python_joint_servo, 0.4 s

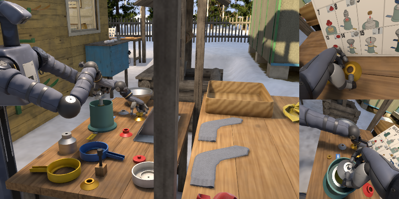R joints 65 11 -67 105 58 -72 43, 434 146 195, -21 22 -95, 68 73 2, 18, tips 17 23 107, 17 69 108, 6 44 65, -10 42 57, -22 41 52. L joints 44 43 -52 81 43 -50 51, 653 257 22, 6 -30 -95, -98 -20 0, 27, tips 16 -18 107, 16 -76 108, 6 -44 74, -10 -40 66, -22 -39 60. Torso joints 640. Base. Camera 669 -1314 614, 3 96 -29, 100 -3 -1
right.servo_j([1.127, 0.197, -1.178, 1.833, 1.006, -1.249, 0.759])
right.gripper.move(0.018)
right.move_thumb(0.017, 0.023, 0.107)
right.move_index(0.017, 0.069, 0.108)
right.move_middle(0.006, 0.044, 0.065)
right.move_ring(-0.010, 0.042, 0.057)
right.move_little(-0.022, 0.041, 0.052)
left.servo_j([0.765, 0.743, -0.902, 1.412, 0.754, -0.868, 0.892])
left.gripper.move(0.027)
left.move_thumb(0.016, -0.018, 0.107)
left.move_index(0.016, -0.076, 0.108)
left.move_middle(0.006, -0.044, 0.074)
left.move_ring(-0.010, -0.040, 0.066)
left.move_little(-0.022, -0.039, 0.060)
torso.move(0.640)
base.move(0.000, 0.000, 0.000)

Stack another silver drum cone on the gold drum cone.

right.servo_j([1.044, 0.215, -1.226, 1.811, 0.935, -1.173, 0.727])
right.gripper.move(0.003)
right.move_thumb(0.016, 0.026, 0.105)
right.move_index(0.018, 0.063, 0.106)
right.move_middle(0.006, 0.045, 0.064)
right.move_ring(-0.010, 0.043, 0.057)
left.servo_j([0.750, 0.733, -0.904, 1.395, 0.734, -0.842, 0.893])
left.move_thumb(0.015, -0.018, 0.107)
left.move_little(-0.021, -0.039, 0.059)
